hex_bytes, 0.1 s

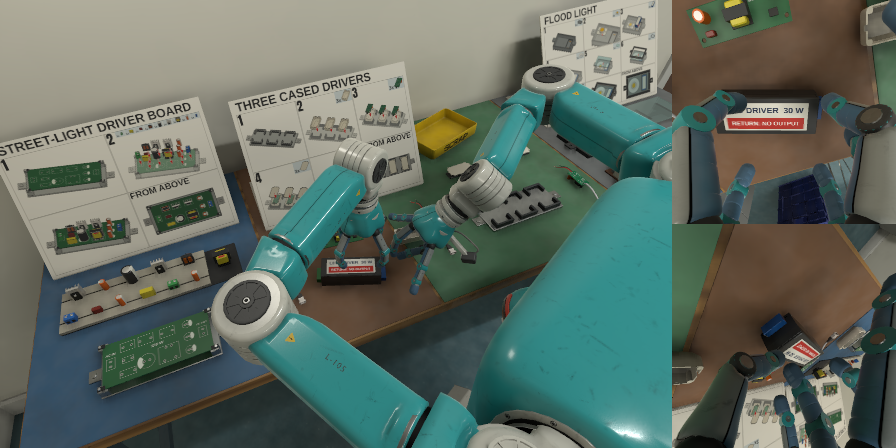R 92 643 515, -64 76 -6, -76 -64 -11, 3, tips 0 -8 123, 93 0 111, 0 8 123, -94 0 111. L 17 624 516, 0 100 0, 71 0 70, 85, tips 0 49 123, 49 0 123, 0 -49 123, -49 0 123. Base. Camera 713, -4 73 68, 100 5 0

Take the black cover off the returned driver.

8057D488A800800800FA580080080080D8007F58008008008008008007F87EB8AB80080080051E800800800800800800800800800800800800806800800
